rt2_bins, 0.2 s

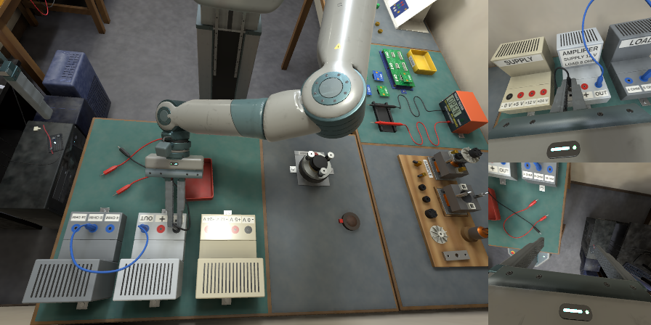R 422 -473 233, 0 0 -100, 0 -100 0, 128. L 622 -125 87, 80 1 -61, 1 -100 -1, 10. Base. Camera 757 -42 722, -43 13 -89, 1 99 14

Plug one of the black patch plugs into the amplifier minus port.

0 128 128 128 128 128 128 0 128 128 125 128 128 128 255 128 128 128
